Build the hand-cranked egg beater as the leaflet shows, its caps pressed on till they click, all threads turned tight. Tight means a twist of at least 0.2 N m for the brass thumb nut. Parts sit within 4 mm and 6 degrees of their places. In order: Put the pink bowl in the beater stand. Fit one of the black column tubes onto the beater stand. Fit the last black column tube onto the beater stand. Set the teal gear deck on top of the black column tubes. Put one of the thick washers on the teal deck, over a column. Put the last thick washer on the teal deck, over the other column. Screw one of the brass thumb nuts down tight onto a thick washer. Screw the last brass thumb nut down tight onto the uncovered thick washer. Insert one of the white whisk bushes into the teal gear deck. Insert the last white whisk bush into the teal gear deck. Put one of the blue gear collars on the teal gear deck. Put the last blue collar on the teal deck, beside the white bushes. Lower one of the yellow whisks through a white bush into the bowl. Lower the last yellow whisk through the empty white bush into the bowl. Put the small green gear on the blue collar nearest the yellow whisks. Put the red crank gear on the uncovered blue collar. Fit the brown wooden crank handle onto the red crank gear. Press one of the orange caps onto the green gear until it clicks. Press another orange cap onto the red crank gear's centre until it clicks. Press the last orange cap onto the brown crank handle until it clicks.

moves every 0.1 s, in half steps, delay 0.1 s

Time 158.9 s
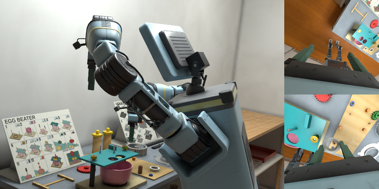C509 R497630730500600500489500599052e566572767 L464552609500600500526500597110e483531543

R471478419500464500500e436468481
R471482419500462500500e433474476
R473486421500462500500e433476472
R473494421500464500500
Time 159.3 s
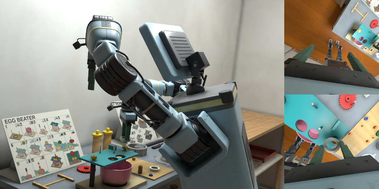C509 R491626715501600501464500593051e550566762 L464552609500600500526500597110e483531543

R471496419500464500500
R471506419498464500500
R471516421498464500500
R476530428500468500500e437504459
